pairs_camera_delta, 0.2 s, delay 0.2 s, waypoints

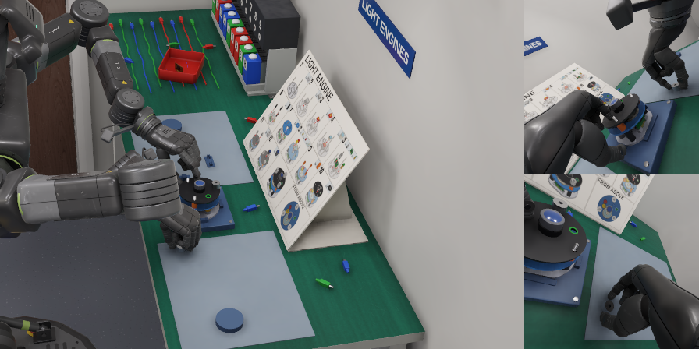R -175 152 1810, -8 79 61, 99 12 -2, 12, tips 15 28 124, 15 66 126, 6 43 74, -10 40 66, -21 40 59. L -171 12 1922, 39 87 30, -74 10 66, 28, tips 15 -17 125, 15 -77 125, 6 -44 75, -10 -40 66, -21 -39 60. Base. Camera 1246, 8 -79 -60

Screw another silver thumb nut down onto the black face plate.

R: position x=+0 y=+0 z=+0 grip=-8 thumb thumb_x=+1 thumb_y=+3 thumb_z=+0 index index_x=+0 index_y=-7 index_z=+0 middle middle_x=+0 middle_y=+0 middle_z=+0 ring ring_x=+0 ring_y=+0 ring_z=+0 little little_x=+0 little_y=+0 little_z=-1 | L: position x=+0 y=+2 z=+2 rotation rx=+0.1 ry=-0.9 rz=+0.3 grip=-2 thumb thumb_x=+0 thumb_y=+0 thumb_z=+0 index index_x=+0 index_y=+4 index_z=-1 middle middle_x=+0 middle_y=+0 middle_z=+0 ring ring_x=+0 ring_y=+0 ring_z=+0 little little_x=+0 little_y=+0 little_z=+0 | base forward=+0 left=+0 turn_left=+0.0
